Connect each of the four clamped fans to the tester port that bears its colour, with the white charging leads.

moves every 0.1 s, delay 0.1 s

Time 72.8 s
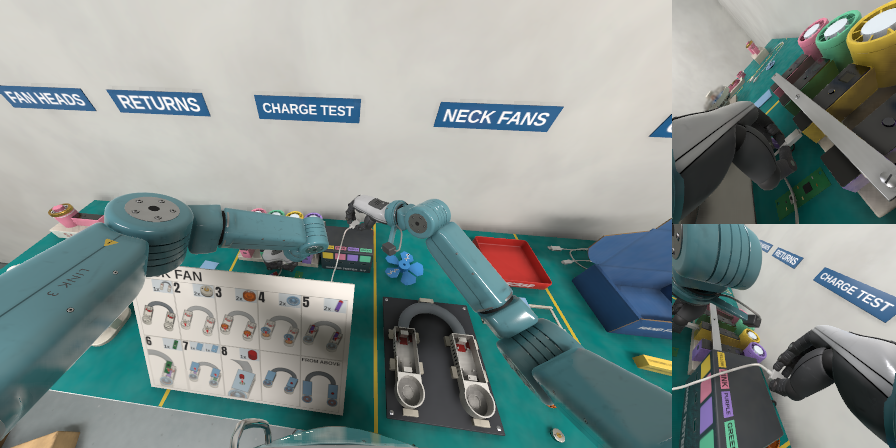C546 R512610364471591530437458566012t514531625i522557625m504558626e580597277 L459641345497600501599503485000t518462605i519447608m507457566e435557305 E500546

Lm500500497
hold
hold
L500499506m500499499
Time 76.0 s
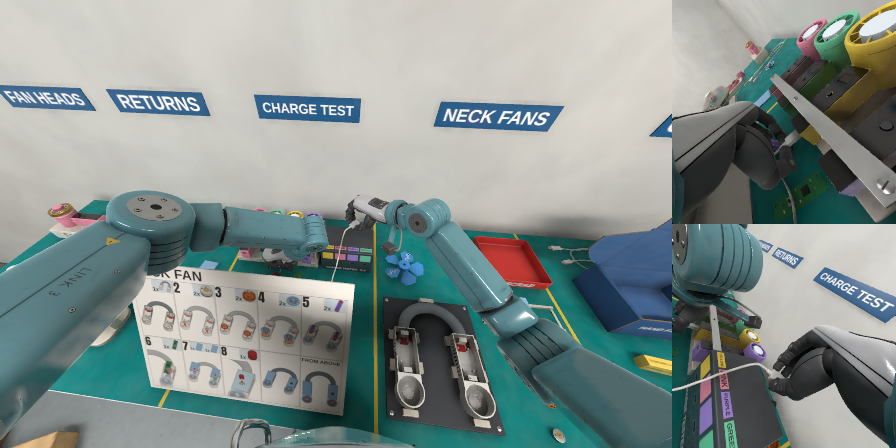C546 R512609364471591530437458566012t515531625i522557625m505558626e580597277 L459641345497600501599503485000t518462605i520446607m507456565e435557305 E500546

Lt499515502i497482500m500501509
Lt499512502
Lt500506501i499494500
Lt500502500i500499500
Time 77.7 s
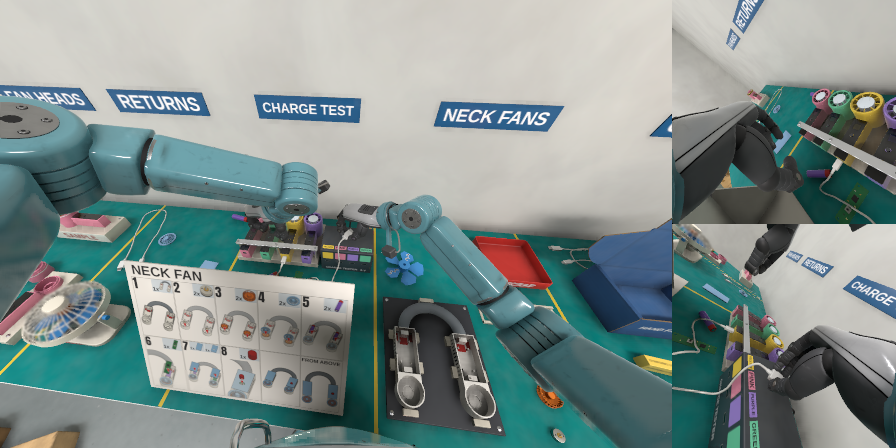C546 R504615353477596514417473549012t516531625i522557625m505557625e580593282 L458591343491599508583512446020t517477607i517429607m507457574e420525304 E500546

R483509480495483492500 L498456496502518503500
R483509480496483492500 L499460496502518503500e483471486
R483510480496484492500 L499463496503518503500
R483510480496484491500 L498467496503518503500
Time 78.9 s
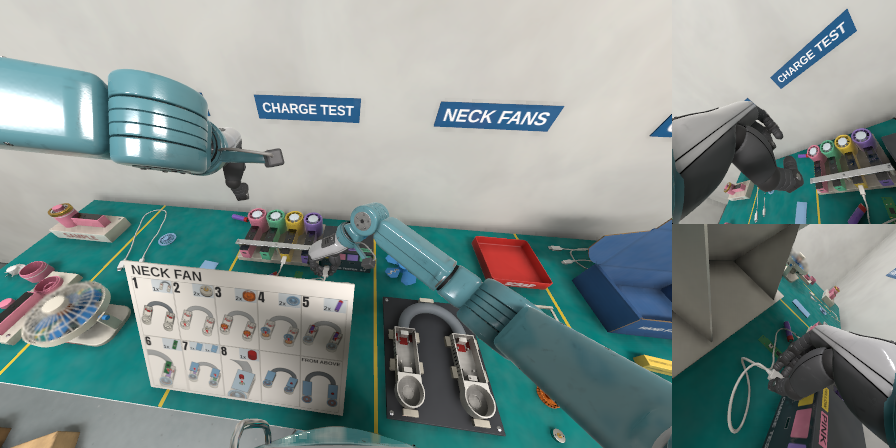C546 R491635339499600498400499507012t516531625i522557625m505557625e564589290 L457556339498596529517529406020t517477607i517429607m507457574e393507282 E500546

L497483497504518501500
L498486496503518500500
L498487496503518500500
L498489497504519500500
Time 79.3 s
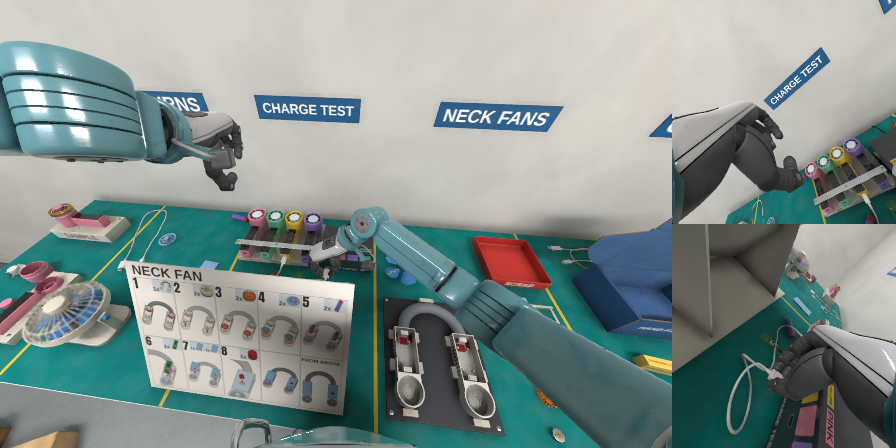C546 R491636339499600498400499507012t516531625i522557625m505557625e564589290 L456550337504594533494533406020t517477607i517429607m507457574e383510273 E500546

L497491497504519499500
L497493497504519499500
L497495497504518499500
L498497497503518498500
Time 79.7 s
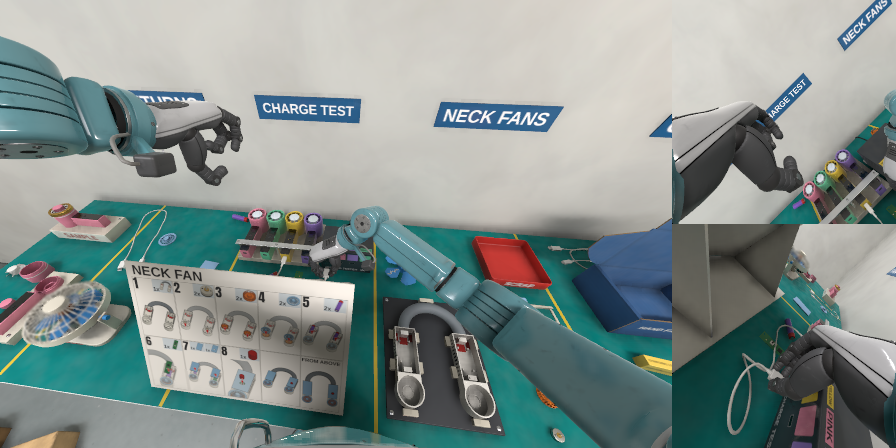C546 R491635339499600498400499507012t516531625i522557625m505557625e564589290 L455547336514592536469539413020t517477607i517429607m507457574e375517265 E500546

L498499497503519498500
L497501497503519498500
L497503497503519498500
L497504497503519498500
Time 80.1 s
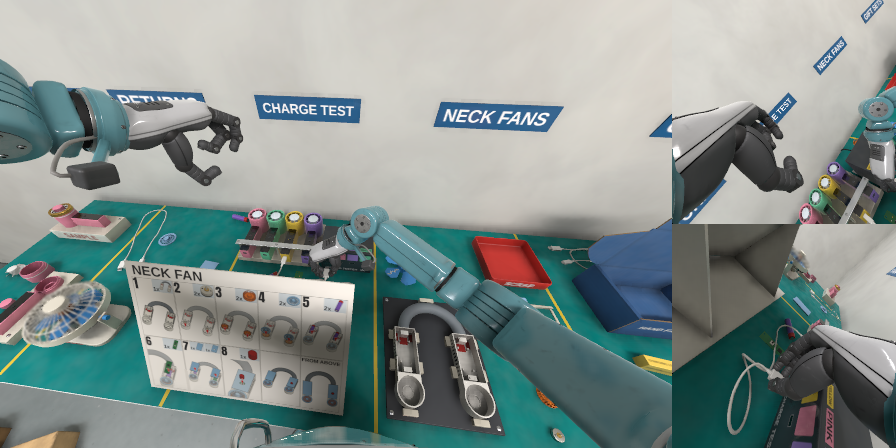C546 R491635339499600498400499507012t516531625i522557625m505557625e564589290 L455547335527590535448544427020t517477607i517429607m507457574e371523258 E500546

Rt502522492m500492496 L497504498503518498500
L497503499503517498500
L498503499503515498500
L499502499503512499500
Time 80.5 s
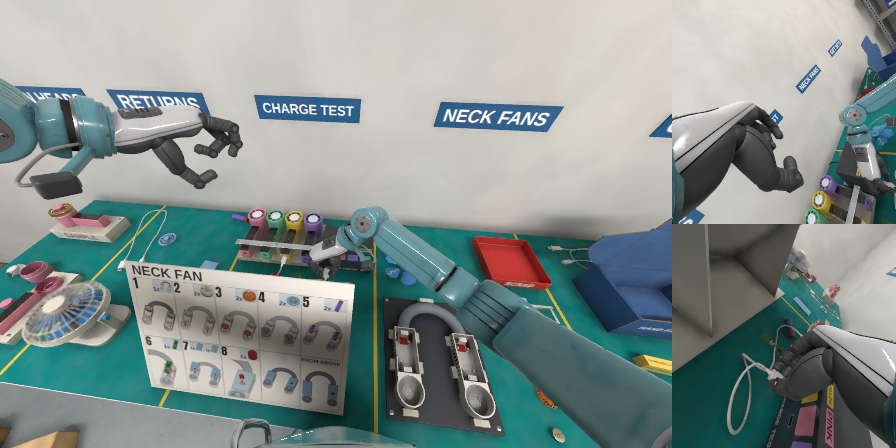C546 R491635339499600498400499507012t515531625i522557625m504557625e564589290 L454548334538587531433549443020t517477607i517429607m507457574e369527256 E500546

L499502499502508499500
hold
hold
hold
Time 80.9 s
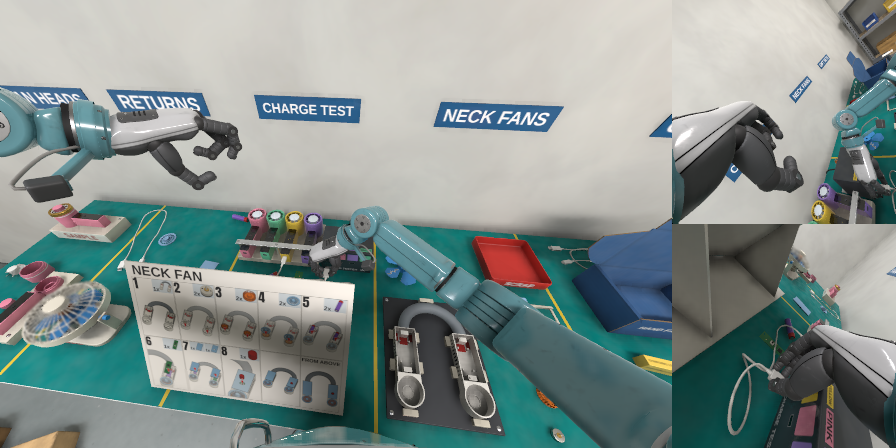C546 R491635339499600498400499507012t515531625i522557625m504557625e564589290 L454549334541586529430550449020t517477607i517429607m507457574e369529256 E500546

R500500504501500501500
R500499508
R500499509501501501500
R500500506
R500500503
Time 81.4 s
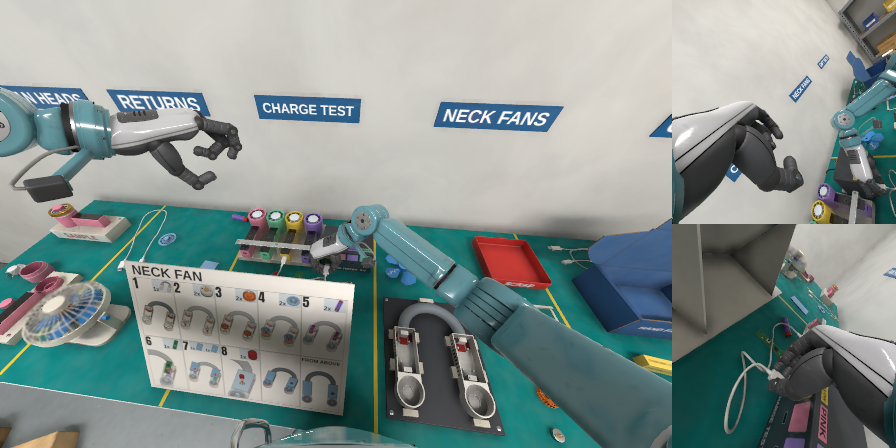C546 R492635342498600499400498508012t515531625i522557625m504557625e563588290 L454549334541587529430550449020t517477607i517429607m507457574e369529256 E500546

hold
hold
hold
R501501501501500499500
R502501503
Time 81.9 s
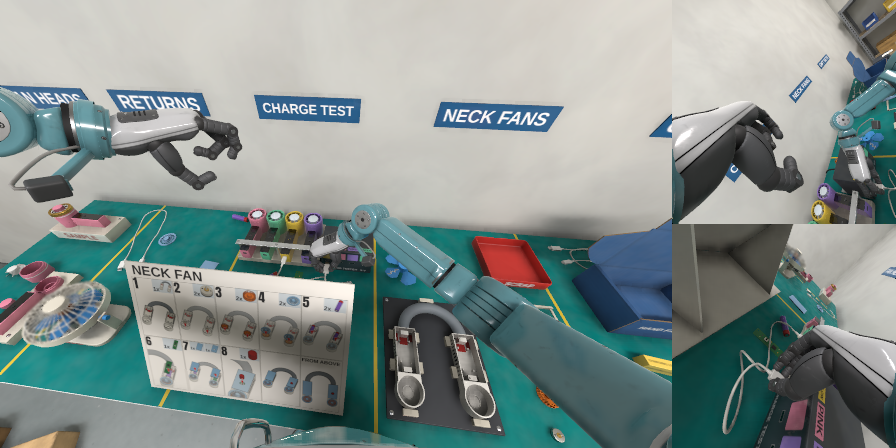C546 R491635343498600499400498508012t515531625i522557625m504557625e563588291 L454549334541587529430550449020t517477607i517429607m507457574e369529256 E500546

R501500505501500499500
R501500505
R501500505
R501500506
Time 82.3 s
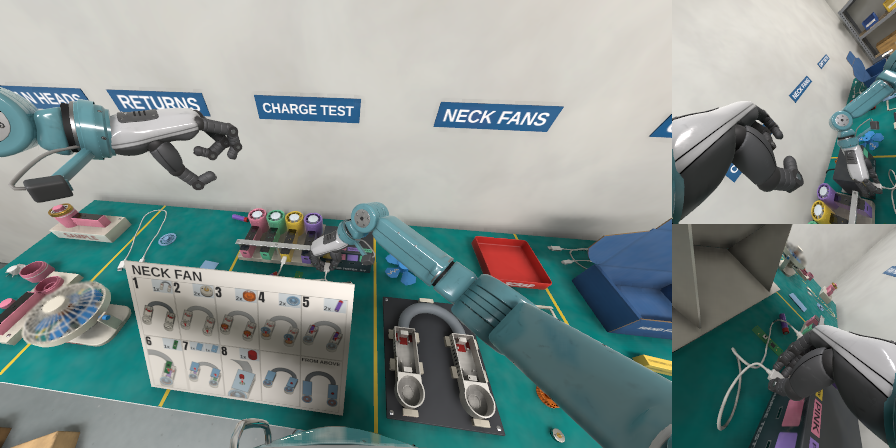C546 R492635345499600500400499508012t516531625i522557625m504557625e562587292 L454549334541587529430550449020t517477607i517429607m507457574e369529256 E500546

L500500500
hold
hold
R502500506500499499500t500526490i498483492m501491495
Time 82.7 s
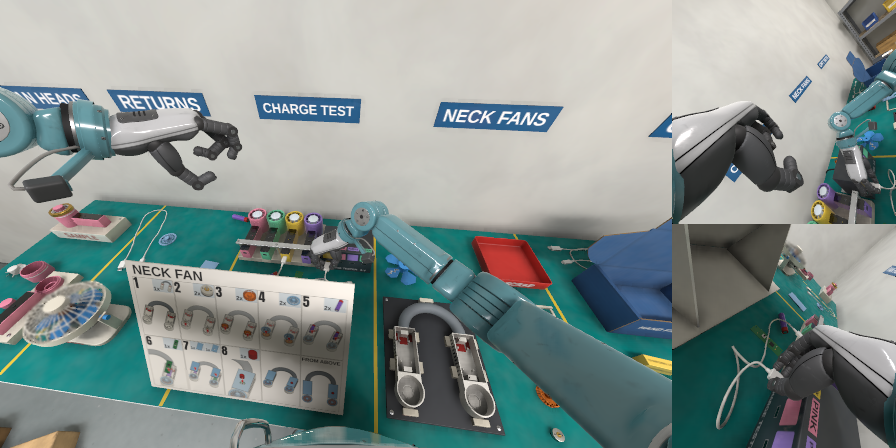C546 R492635345499600500400499508012t517531625i522557625m504557625e562586292 L454549333541587529430550449020t517477607i517429607m507457574e369529256 E500546

R502500509500498499500t501534485i497477489m501488494
Rt501535484i497476488m500487493
Rt501536484m499488494
hold
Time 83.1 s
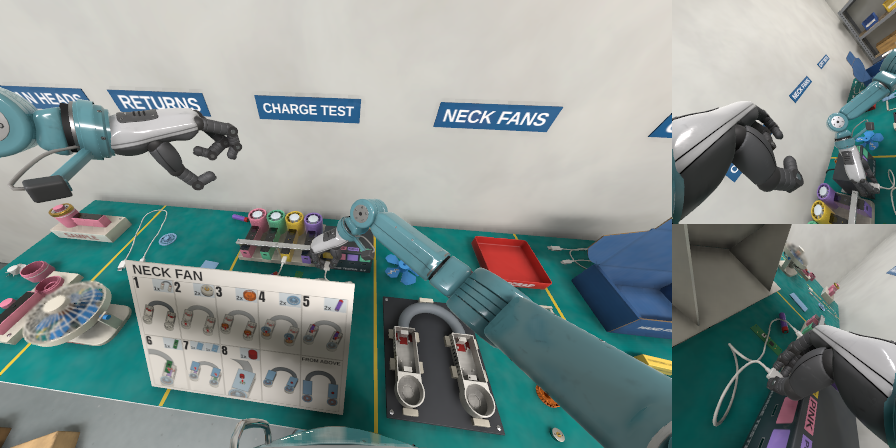C546 R492635346500600499400500506011t518532625i522557625m505556625e560585293 L454548334541587529430550449020t517477607i517429607m507457574e369529256 E500546

hold
hold
R504501508501498499500t500539480i498473486m502486492
R504501509502497499500t501541478i498471485m502485492
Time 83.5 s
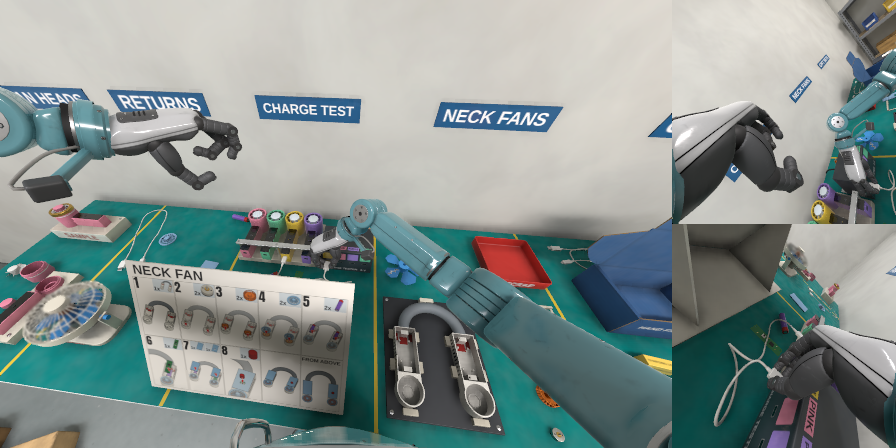C546 R492635346500600499400500505011t518532625i521558625m504556625e560585294 L454548334541587529430550449020t517477607i517429607m507457574e369529256 E500546

R504500509502497499500t501542477i498471484
R503500507501497500500m498487493
R502500506501498500500t500542478m497488494
R502500506m497487493
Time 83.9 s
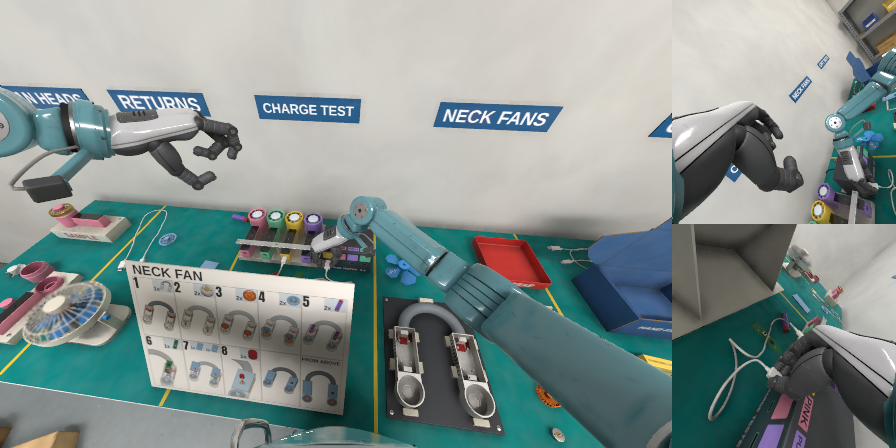C546 R492635347500600500400500500010t518532624i521558625m506557625e559583295 L454548334541587529430550449020t517477607i517429607m507457574e369529256 E500546

Rm500485492
hold
Rt499539480i498473486m500486493
R502500504501503500500t497533485i498477489m499489495
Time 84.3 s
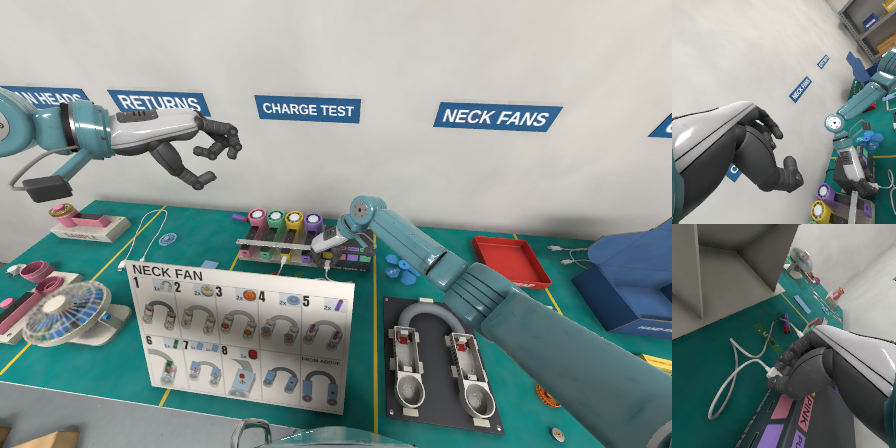C546 R492635347500600500400500500010t518532624i521558625m506557625e559583295 L454548334541587529430550449020t517477607i517429607m507457574e369529256 E500546

R501500501501505501500t496529488i498480491m499491496
R501501499500506501500t495526490i498482492
R501501498500505501500t496524491i499483493m500491496
Rt498522492i503486495m500492496
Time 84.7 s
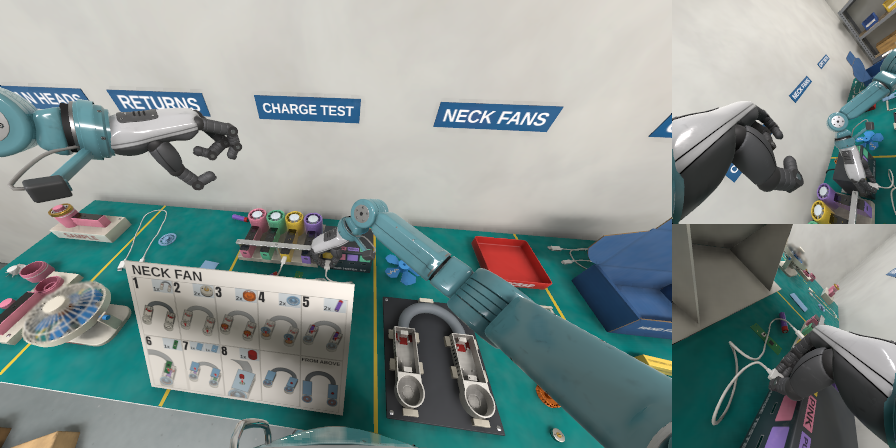C546 R492635346499600500400499507011t514532625i518558625m505558625e561586292 L454549333541587529430550449020t517477607i517429607m507457574e369529256 E500546

R500501500500501500500t498521493
R500501500500501500500t498520493
hold
Rt498520493m500492496
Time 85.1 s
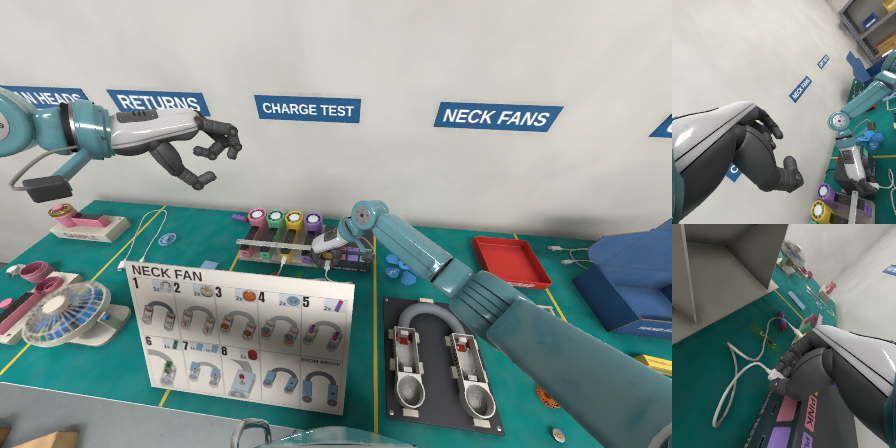C546 R492635346499600500400499509012t514531625i520558625m505558625e562586292 L454549333541587529430550449020t517477607i517429607m507457574e369529256 E500546

Rt498515495i500490496m500494497
Rt499505499i500497499m500498499
Rt500499500i500501500m500501500
Rt500499500i500501500m500501500
Rt500498500i500502500m500502500
R500500499t500498500i500502500m500502500
Rt500495500i500506500m500507500
Rt500497500i500506500m500506500
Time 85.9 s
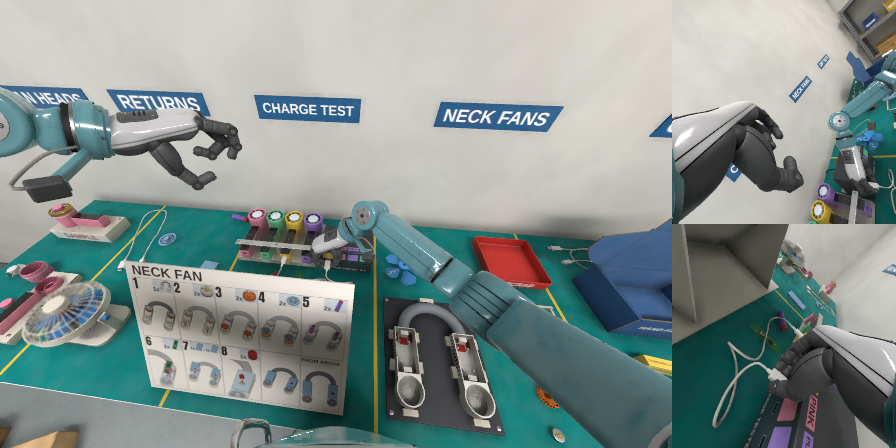C546 R492635346499600500400499509020t514527625i520561626m505562625e562586292 L454549333541587529430550449020t517477607i517429607m507457574e369529256 E500546

Rt501500500i501504500m499504500
hold
hold
hold
R500491499
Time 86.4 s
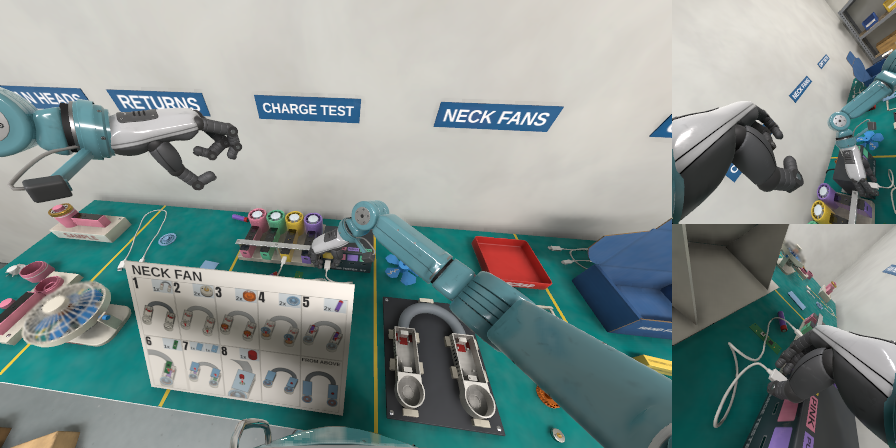C546 R492635346499600500400499509024t515527625i521565626m504566625e562586292 L454549333541587529430550449020t517477607i517429607m507457574e369529256 E500546

R500480496
R501466493
R504457492500501501500
R513452492501504504500
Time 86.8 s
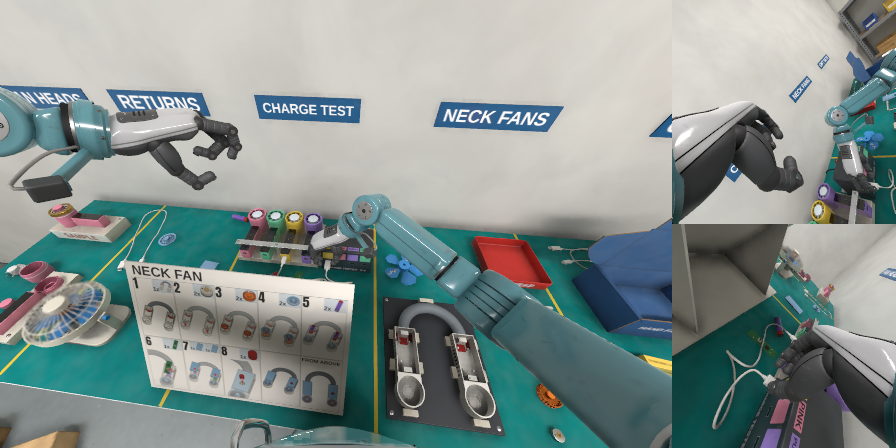C546 R492625344499600501400499509024t515527625i521565626m504566625e566585293 L454549333541587529430550449020t517477607i517429607m507457574e369529256 E500546

R523452492501506506500
R531455492501508508500
R535457494501509510500
R536458494502510510500
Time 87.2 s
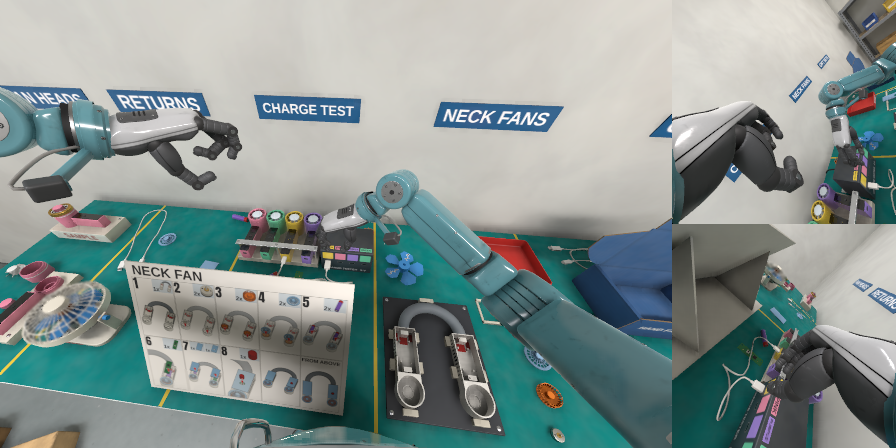C546 R503605341489599504402489518024t515527625i521565626m504566625e581585290 L454549333541587529430550449020t517477607i517429607m507457574e369529256 E500546

R536458494502510509500
R536458494502509509500
R537458494502509509500
R536458494503509509500
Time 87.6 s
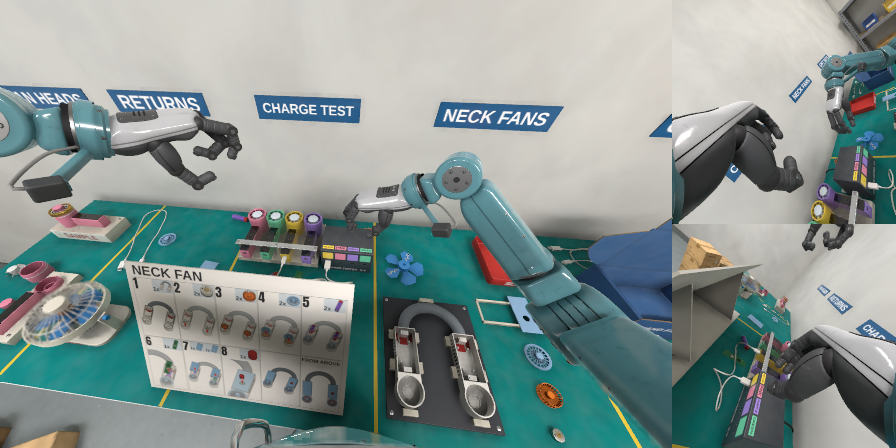C546 R518587339476597510409474531024t515527625i521565626m504566625e595583284 L454549333541587529430550449020t517477607i517429607m507457574e369529256 E500546

R536458494504510509500
R536458493504510509500
R535459493504509509500
R533461494504509508500
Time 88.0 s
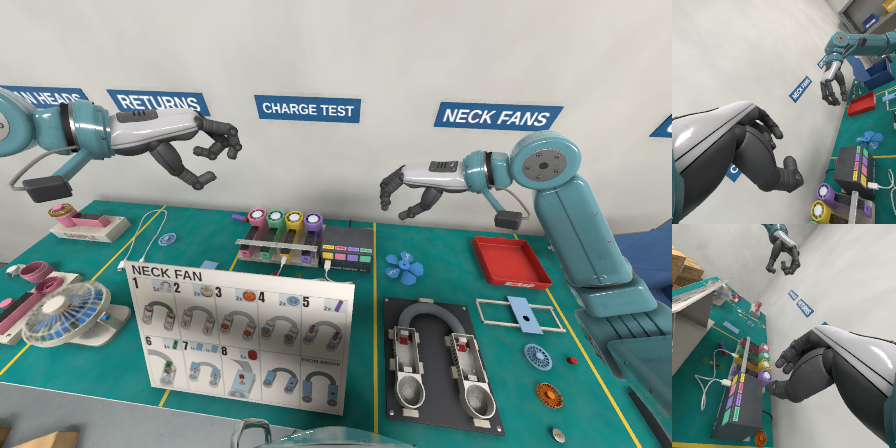C546 R534566336464591521420459543024t515527625i521565626m504566625e606579277 L454549333541587529430550449020t517477607i517429607m507457574e369529256 E500546

R530466495503508507500
R522474497502506506500
R514483498502504504500
R507492499
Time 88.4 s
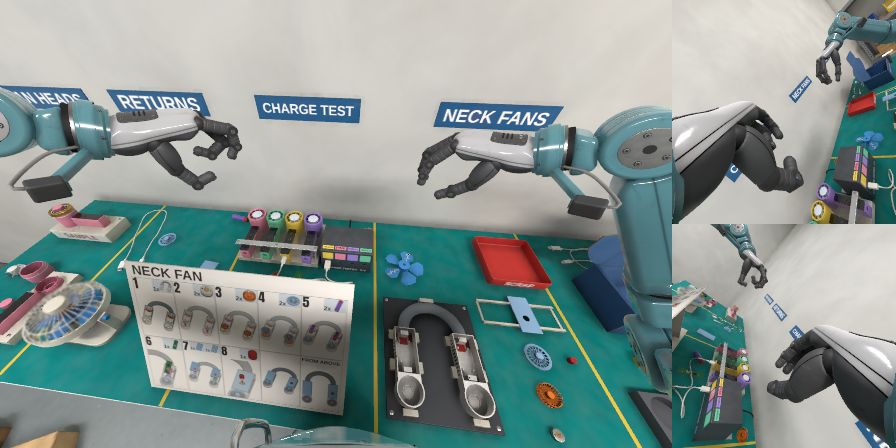C546 R544555335459587527428451548024t515527625i521565626m504566625e612577273 L454549333541587529430550449020t517477607i517429607m507457574e369529256 E500546

hold
hold
hold
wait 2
B500503500
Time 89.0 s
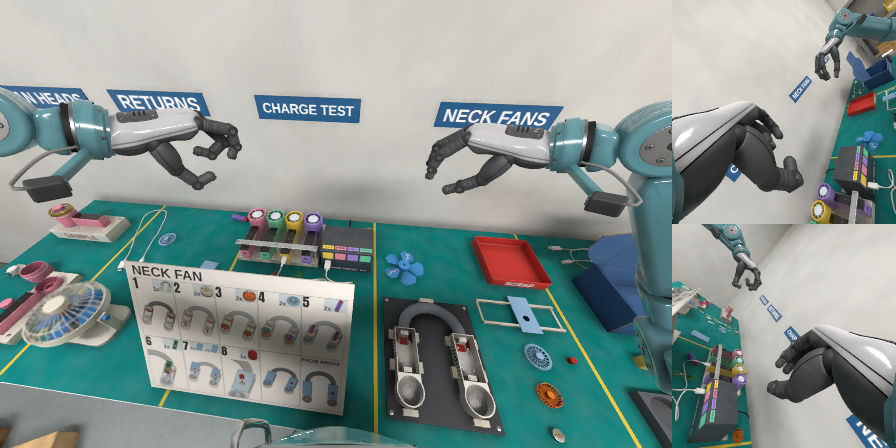C546 R545554335459587528428450549024t515527625i521565626m504566625e613576273 L454549333541587529430550449020t517477607i517429607m507457574e369529256 E500546

B500507500
B499512499
B499517499
B499523498
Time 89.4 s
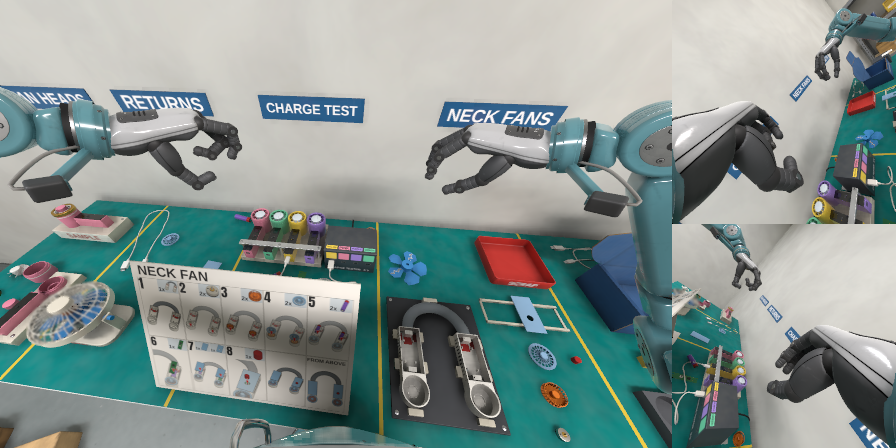C546 R545554335459587528428450549024t515527625i521565626m504566625e614576273 L454548333540587529430550449020t517477607i517429607m507457574e370529256 E500546

B499527498
B499532498
B499536498
B499540497
